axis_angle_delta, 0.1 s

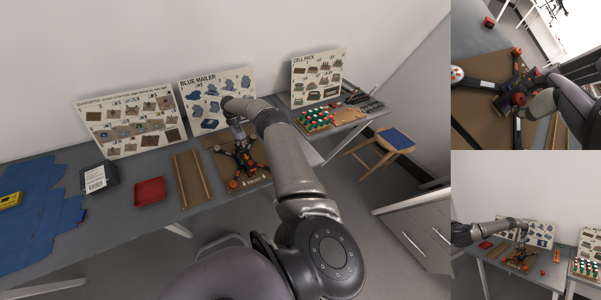R 509 -264 74, 0 0 -100, -99 -12 0, 31, tips 12 17 104, 20 62 105, 5 61 105, -8 34 55. Base. Head -22 55. Camera 119 -28 665, 53 -21 -82, -38 -93 0

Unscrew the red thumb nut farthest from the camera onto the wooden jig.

position: 0.0 0.0 0.0; rotation: 0.00 0.00 -1.00 35.0; gripper: 2.4; thumb: 0.0 0.4 0.1; index: 0.0 -0.4 0.1; middle: 0.0 -0.5 0.0; ring: 0.0 0.0 -0.1
base: 0.0 0.0 0.0
